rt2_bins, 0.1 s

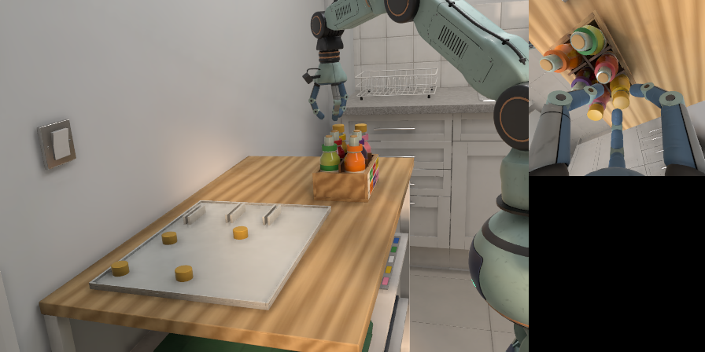R 465 -438 217, 0 0 -100, 49 -87 0, 43, tips 0 -30 146, 25 15 146, -25 15 146. Base. Camera 127 1021 478, 34 -90 -28, -94 -34 -8

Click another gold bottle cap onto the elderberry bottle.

0 133 145 124 128 128 128 173 128 128 128 128 128 128 128 128 128 128 128 128
